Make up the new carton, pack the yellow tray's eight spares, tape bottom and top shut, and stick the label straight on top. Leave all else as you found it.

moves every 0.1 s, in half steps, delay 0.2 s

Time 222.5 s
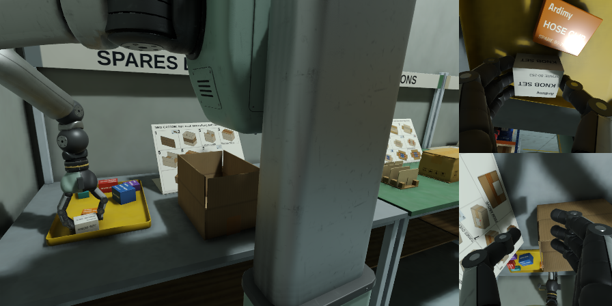C514 R520539499484598492545500411040t500471645i523528647m500528647r477528647e603462492 L396599416509599487582500558055t500538645i523465647m500465647r477465647e379479369

Li500519496
hold
L501492498
L503452500
L508410499
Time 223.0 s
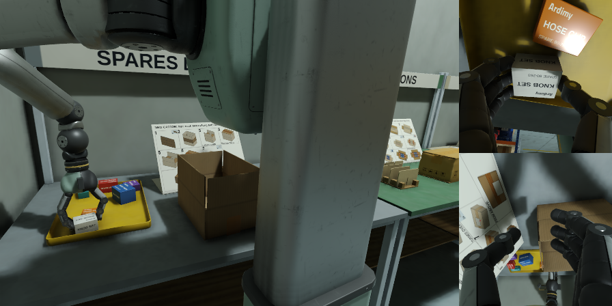C514 R520539499484598492545500411040t500471645i523528647m500528647r477528647e603462492 L396598416509599487582500558053t500536644i523466647m500466647r477465647e378479369

L524396502
L546400504
L561408508e502462510
L570416513
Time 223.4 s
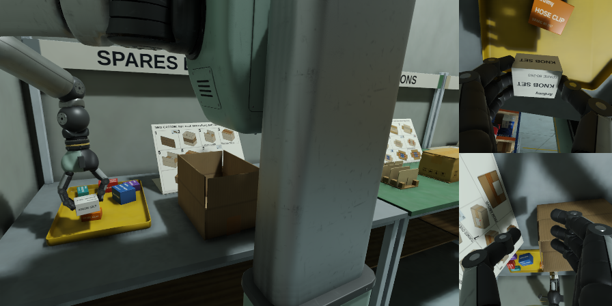C514 R520539499484598492545500411040t500471645i523528647m500528647r477528647e603462492 L401578417509599488582500558053t500536644i523466647m500466647r477466647e378471363

L580426513498504499500e508464540
L590436514498508499500e511456556
L595444516498508499500e515446567
L598448516498508499500e523444576
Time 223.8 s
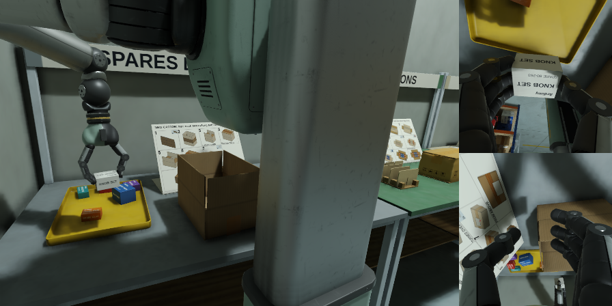C514 R520539499484598492545500411040t500471645i523528647m500528647r477528647e603462492 L418561420508599488583500555053t500536644i523466647m500466647r477466647e379462370

L598448516498508499500e528454577
L598448516500508500500e532458575
L600456514500508500500
L601466515498506499500
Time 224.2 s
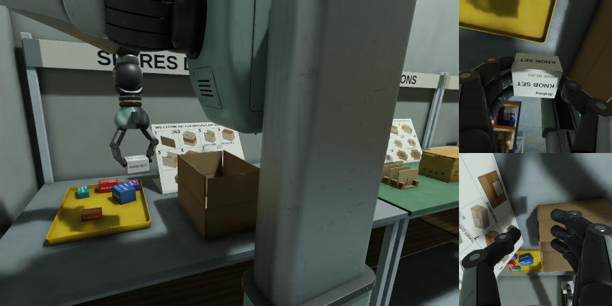C514 R520539499484598492545500411040t500471645i523528647m500528647r477528647e603462492 L439550424507599487586500550053t500536644i523466647m500466647r477466647e385451386

L603480517500504497500
L603494517
L603500517
L604502518500500500500e573496591
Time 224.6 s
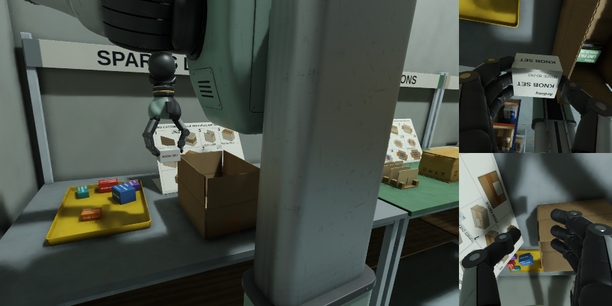C514 R520539499484598492545500411040t500471645i523528647m500528647r477528647e603462492 L462546428507599486588500548053t500536644i523466647m500466647r477466647e396448405

L603502517e581498584
L603502517e579502574
L601502515
L594502515
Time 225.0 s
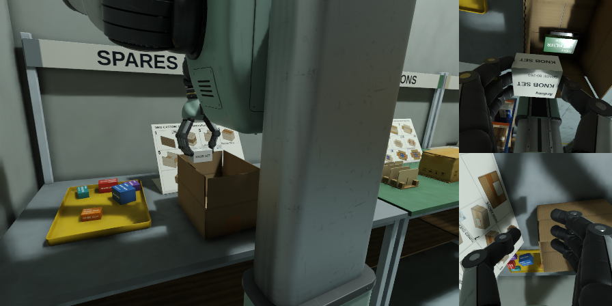C514 R520539499484598492545500411040t500471645i523528647m500528647r477528647e603462492 L485546432507599486588501548053t500536644i523466647m500466647r477466647e413447424

L558500508
L517498501
L498498496
hold
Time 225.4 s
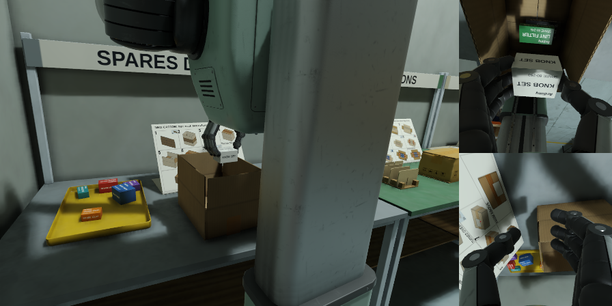C514 R520539499484598492545500411040t500471645i523528647m500528647r477528647e603462492 L499547435507599486588501548053t500536644i523466647m500466647r477466647e425448432

hold
hold
hold
L497500497
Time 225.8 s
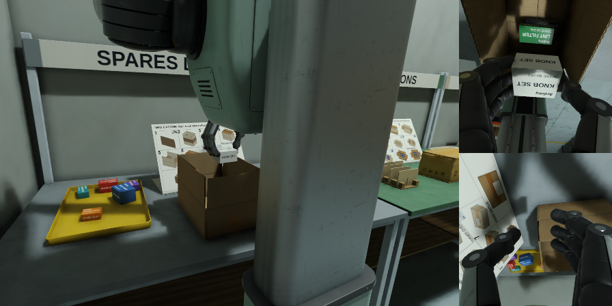C514 R520539499484598492545500411040t500471645i523528647m500528647r477528647e603462492 L498547435507599487588500548053t500536644i523466647m500466647r477466647e425448432

hold
hold
hold
hold
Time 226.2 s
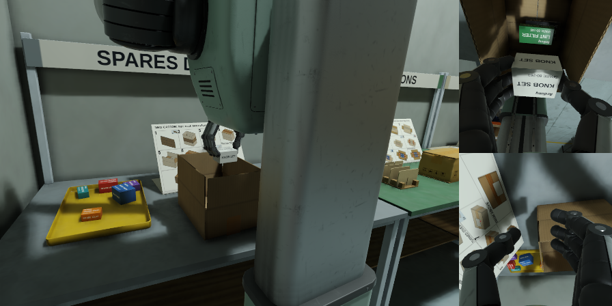C514 R520539499484598492545500411040t500471645i523528647m500528647r477528647e603462492 L498547435507599486588500548053t500536644i523466647m500466647r477466647e424449432

L500544497
L500592497
L498612499
L498610499e513574519
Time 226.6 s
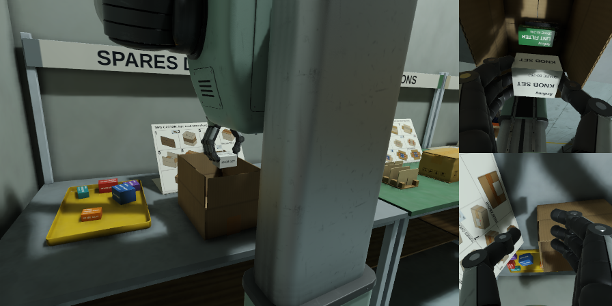C514 R520539499484598492545500411040t500471645i523528647m500528647r477528647e603462492 L498557435507599486588500547053t500536644i523466647m500466647r477466647e425456434

L497600497e510564513
L498586496
L500556497
L500534497
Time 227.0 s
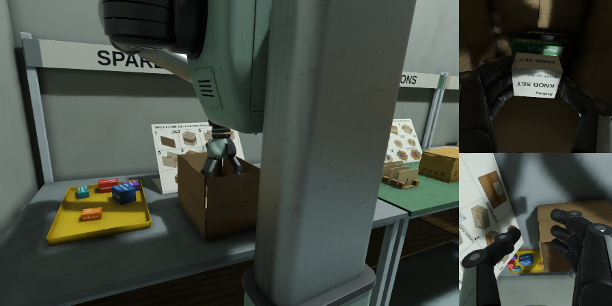C514 R520539499484598492545500411040t500471645i523528647m500528647r477528647e603462492 L498579435507599486588500547053t500536644i523466647m500466647r477466647e429471438

L500522497
L498520499
hold
L498502496
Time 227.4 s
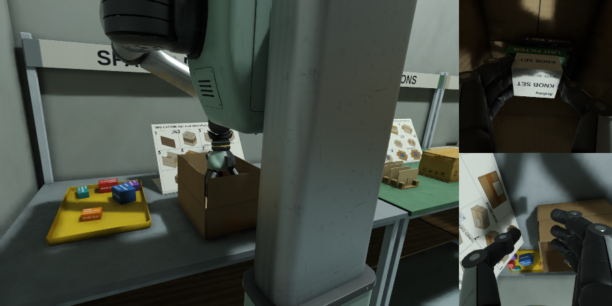C514 R520539499484598492545500411040t500471645i523528647m500528647r477528647e603462492 L498586435507599486588500547053t500536644i523466647m500466647r477466647e429475438

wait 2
L500500497t500476494i500514497m500514497r500514497
Lt500492499i500505499m500505499r500505499
Lt500501500i500499500m500499500r500499500
hold
Li500499500m500499500r500499500
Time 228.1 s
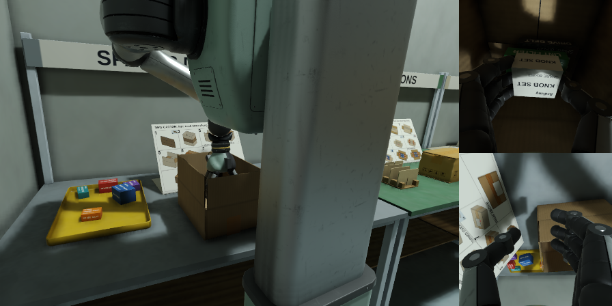C514 R520539499484598492545500411040t500471645i523528647m500528647r477528647e603462492 L498586435507599486588500547057t500538645i523464647m500464647r477464647e430476438

Lt500499500
Lt500502500i500497500m500497500r500497500
Lt500506500i500493500m500493500r500493500
Lt500509500i500491500m500491500r500492500
Lt500506500i500494500m500494500r500495500
Lt500503500i500498500m500498500
hold
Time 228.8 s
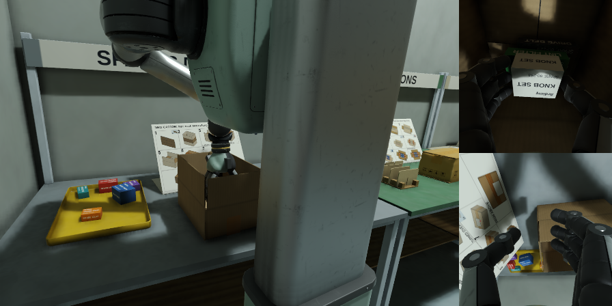C514 R520539499484598492545500411040t500471645i523528647m500528647r477528647e603462492 L498586435507599486588500547070t500544645i523457647m500457647r477457647e429476438

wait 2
L500492497
L500452497
L500408497
L500388497
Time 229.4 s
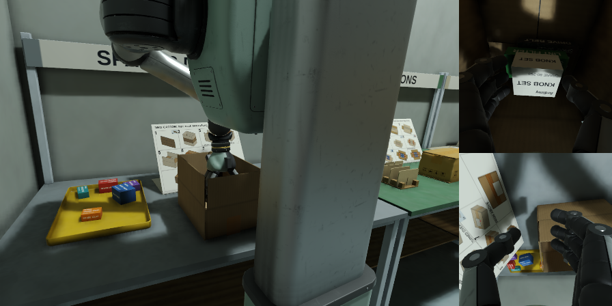C514 R520539499484598492545500411040t500471645i523528647m500528647r477528647e603462492 L498582435507599486588500547072t500546645i523456647m500456647r477456647e429473438

L499386494t500502500i500498500m500499500r500498500
L499386494t500505500i500495500m500495500r500494500e488418480
L494396498499494502500t500506500i500494500m500494500r500493500
L466428511500470503500r500495500
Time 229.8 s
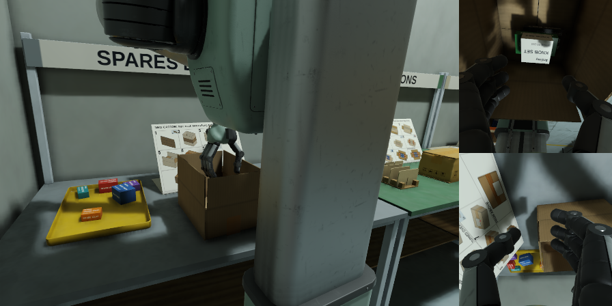C514 R520539499484598492545500411040t500471645i523528647m500528647r477528647e603462492 L498557435507599487588500548075t500547645i523454647m500455647r477455647e425456434

L431460521502440504500
L408486528502420504500
L398498530503412505500
L394502532505408504500e426508432
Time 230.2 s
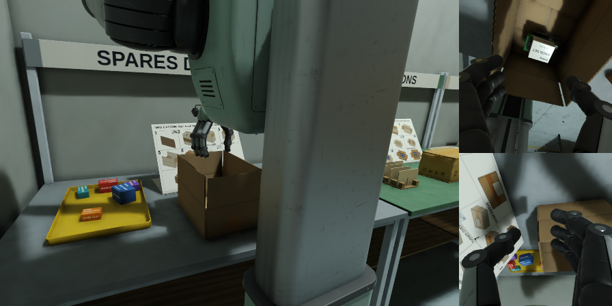C514 R520539499484598492545500411040t500471645i523528647m500528647r477528647e603462492 L485547439509599492562501578084t500551645i523450647m500450647r477450647e412450424

L395500533504408501500
L397500535503408500500
L398502533503408497500
L397504535504408495500
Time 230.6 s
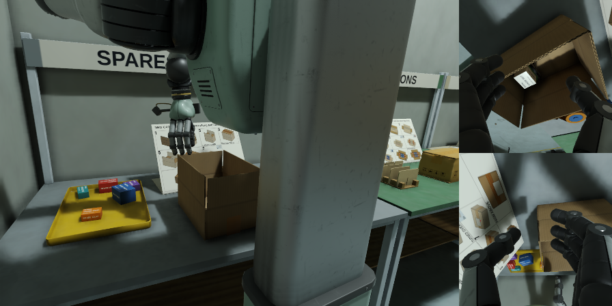C514 R520539499484598492545500411040t500471645i523528647m500528647r477528647e603462492 L462547447510599500497500600084t500552645i523450647m500450647r477450647e396453408

L398506533504410495500e459518436
L405516531502426494500e471520450
L415526529502448494500e478524461
L420538525503472497500
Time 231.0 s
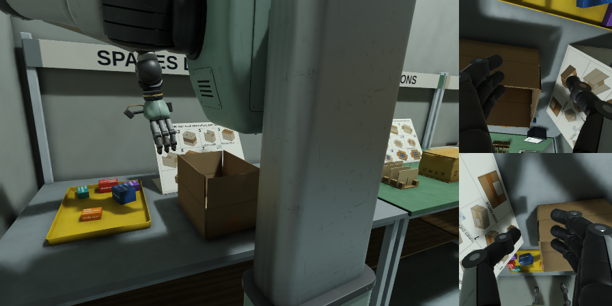C514 R520539499484598492545500411040t500471645i523528647m500528647r477528647e603462492 L440550455511599509437500578084t500552645i523450647m500450647r477450647e387457394

L427546526
L431554524
L434558521
L434558521
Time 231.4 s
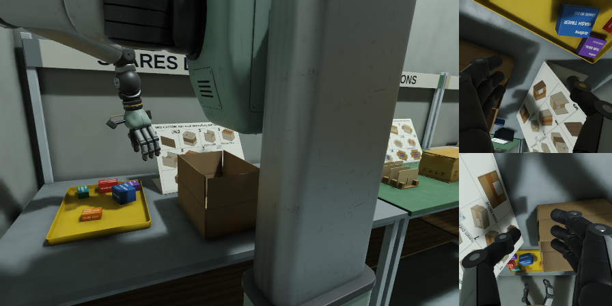C514 R520539499484598492545500411040t500471645i523528647m500528647r477528647e603462492 L423560461512599511428501569084t500552645i523450647m500450647r477450647e384464390

L434558521
L434558524
L438552522
L463532511
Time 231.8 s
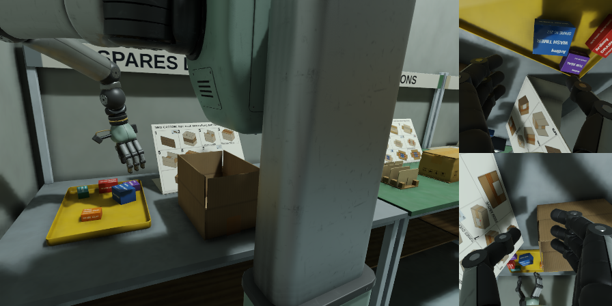C514 R520539499484598492545500411040t500471645i523528647m500528647r477528647e603462492 L408573467512599511428501569084t500552645i523450647m500450647r477450647e384470392

L487510503
hold
hold
hold
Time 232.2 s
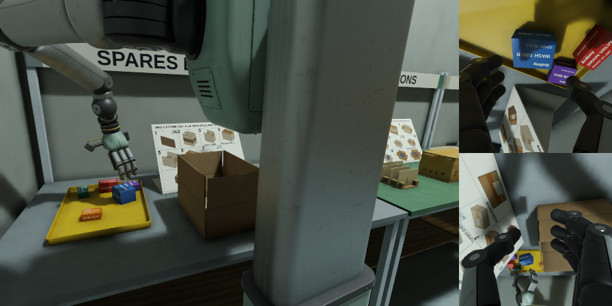C514 R520539499484598492545500411040t500471645i523528647m500528647r477528647e603462492 L403578468512599511428501569084t500552645i523450647m500450647r477450647e385473393

hold
L502530491e504510508
L501562486500498500500
L502562488
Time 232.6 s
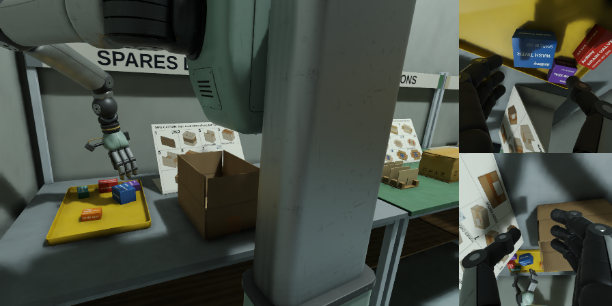C514 R520539499484598492545500411040t500471645i523528647m500528647r477528647e603462492 L403580468511599511428500569084t500552645i523450647m500450647r477450647e385473394

L501546496
L500538497
L501536496t500496500i500501500m500501500r500501500
L503520497t500492500i500505500m500505500r500505500
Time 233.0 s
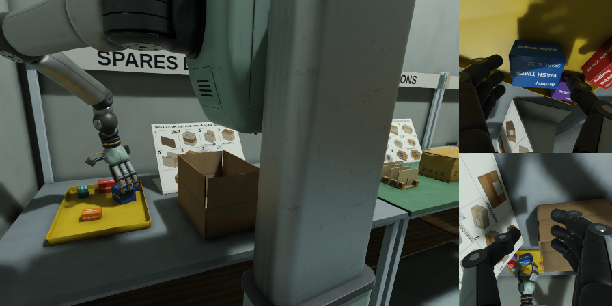C514 R520539499484598492545500411040t500471645i523528647m500528647r477528647e603462492 L403592466511599511427501569084t500552645i523450647m500450647r477450647e386480395

L500506497t500489500i500508500m500508500r500508500
Lt500490500i500511500m500510500r500511500
Lt500504500i500511500m500511500r500512500
L501498498t500499500i500502500m500502500r500502500
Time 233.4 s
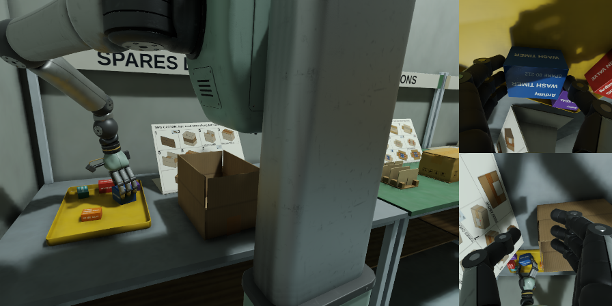C514 R520539499484598492545500411040t500471645i523528647m500528647r477528647e603462492 L403595466511599511427500569072t500545645i523455647m500455647r477455647e387481396

Lt500483498i500505499m500506499r500505499
Lt500468495i500509499m500509499r500509499
Lt500467494i500513499m500512499r500512499
Lt500466493i500519498m500519498r500519498
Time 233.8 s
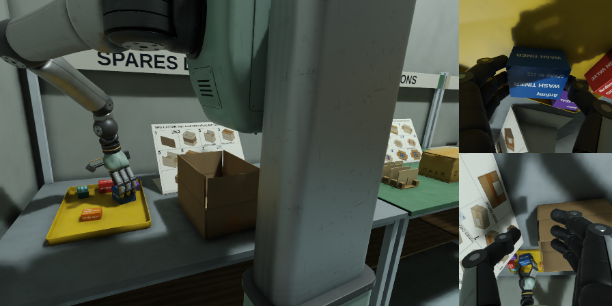C514 R520539499484598492545500411040t500471645i523528647m500528647r477528647e603462492 L403595466511599512427500569070t500545645i523457647m500457647r477457647e387481396

Lt500467492m500520497
Li500520497
L503490497
L503450497
L504408498
L520392498
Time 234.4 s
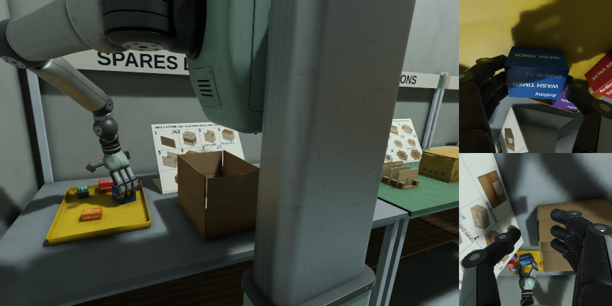C514 R520539499484598492545500411040t500471645i523528647m500528647r477528647e603462492 L404594466511599511427501569069t500544645i523457647m500457647r477457647e386479395

Re496502502 L538392498e497444495
L552398499499492502500
L562408499497480500500
L569424497496452499500
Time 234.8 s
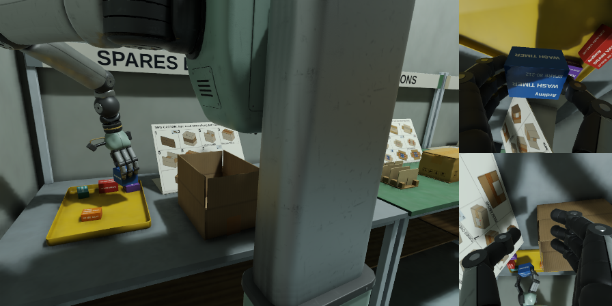C514 R520539499484598492545500411040t500471645i523528647m500528647r477528647e603462492 L409571466511599512427500568069t500544645i523457647m500457647r477457647e384467391

L572436497494424501500
L577442498496412502500
L578446499497410500500
L579448498500410500500
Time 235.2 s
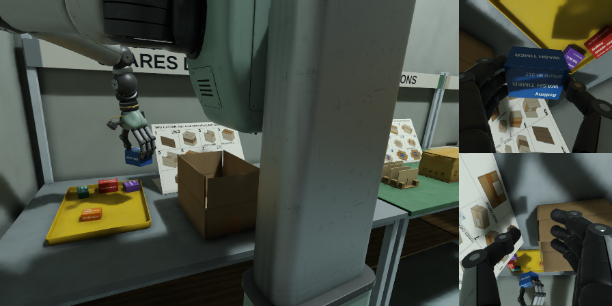C514 R520539499484598492545500411040t500471645i523528647m500528647r477528647e603462492 L423555466504599513405500531069t500544645i523457647m500457647r477457647e387463396

L584452499503412500500e543450558
L587460498504422498500e560420562
L593472496503450500500e573412562
L602486495500480500500e582424561
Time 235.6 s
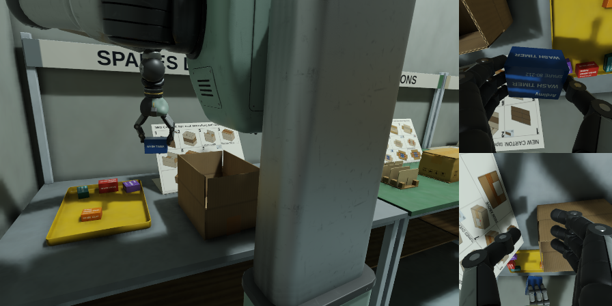C514 R520539499484598492545500411040t500471645i523528647m500528647r477528647e603462492 L441545467495599514406500467069t500544645i523457647m500457647r477457647e396452408

L605498495e580454560
L606502496e576484559
L605502498e573500557
L601502497e574506552
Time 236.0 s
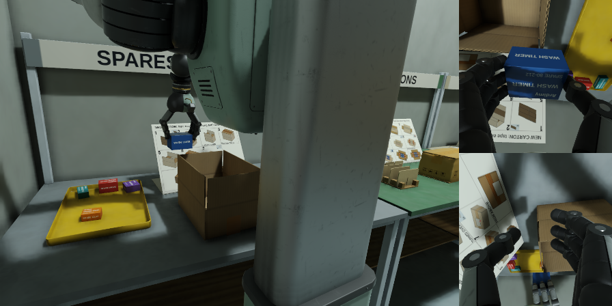C514 R520539499484598492545500411040t500471645i523528647m500528647r477528647e603462492 L463543466492599513412499452069t500544645i523457647m500457647r477457647e414441422

L565500496e546506532
L524498496e517504511
hold
hold
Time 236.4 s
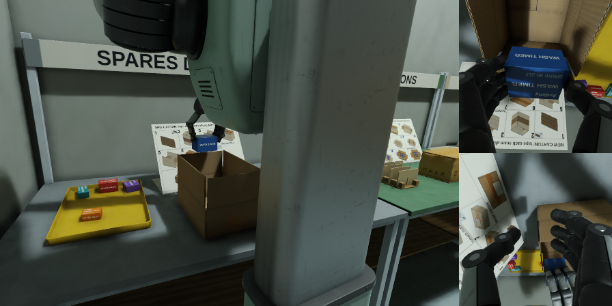C514 R520539499484598492545500411040t500471645i523528647m500528647r477528647e603462492 L481543466492599513412499453069t500544645i523457647m500457647r477457647e425441429

hold
hold
L501546498
L500594497
